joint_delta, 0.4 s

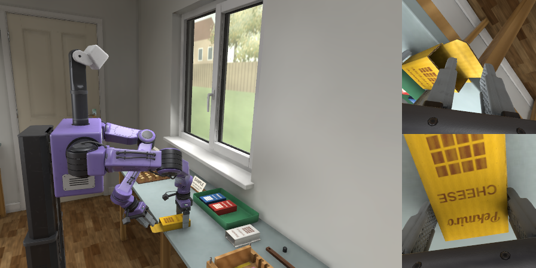R joints 90 13 55 82 -66 -65 83, 490 -45 781, -1 0 -100, -4 100 0, 86. L joints 84 -8 52 111 9 102 -25, 325 -50 796, 60 3 -80, -62 65 -44, 32. Torso joints 779. Base. Camera 136 -1164 1486, 35 91 -22, 93 -35 4

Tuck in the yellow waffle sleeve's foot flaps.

R502500498503495503504489 L411504497476346616803490 B500500500
